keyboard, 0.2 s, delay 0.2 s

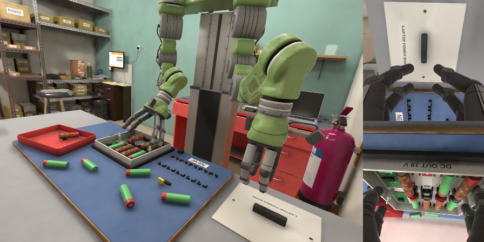R -127 255 636, -43 80 -41, 79 11 -60, 126, tips 18 -74 147, 18 83 143, -18 74 146, -18 -74 146. L 192 226 365, 0 100 0, -61 0 -79, 31, tips 19 24 147, 18 -24 147, -18 -24 146, -18 24 146. Base. Camera 314, 2 28 96, 100 -9 0

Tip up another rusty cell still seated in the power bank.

R> d1 r2 x5
